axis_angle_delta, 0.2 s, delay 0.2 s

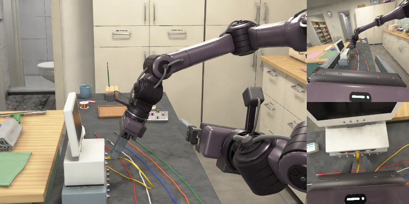R 580 -430 138, 47 -3 -88, -7 -100 0, 32. L 439 62 367, 3 -99 -10, -98 -1 -21, 110. Camera 683 824 641, -16 -95 -27, -99 17 0

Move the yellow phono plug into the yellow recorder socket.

right position: 0.8 0.0 -2.0; rotation: 0.13 0.99 -0.10 2.8; gripper: 3.3
left position: 0.0 0.0 0.0; rotation: -0.59 -0.69 -0.42 0.1
